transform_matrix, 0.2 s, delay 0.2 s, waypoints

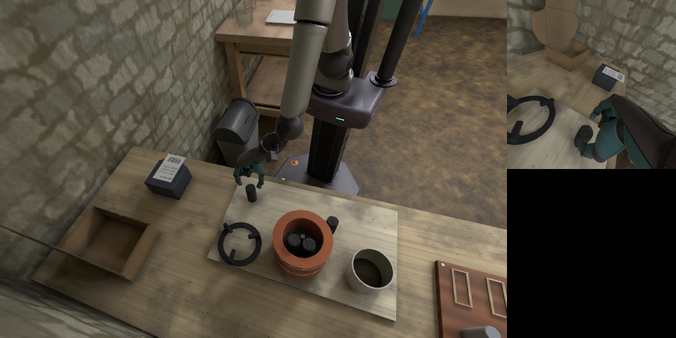R 524 -54 932, 30 11 -95, 35 -94 0, 31, tips 15 15 124, 15 78 126, 7 44 74, -10 40 66, -21 40 59. Camera 832 246 1600, -44 -39 -81, -55 83 -10
matrix: 0.888 0.351 0.297 0.524 0.332 -0.936 0.113 -0.054 0.318 -0.002 -0.948 0.932; gripper: 0.031; thumb: 0.015 0.015 0.124; index: 0.015 0.078 0.126; middle: 0.007 0.044 0.074; ring: -0.010 0.040 0.066; little: -0.021 0.040 0.059

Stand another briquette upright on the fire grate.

matrix: 0.888 0.350 0.297 0.524 0.331 -0.937 0.114 -0.054 0.318 -0.003 -0.948 0.910; gripper: 0.020; thumb: 0.015 0.022 0.124; index: 0.015 0.069 0.126; middle: 0.007 0.044 0.073
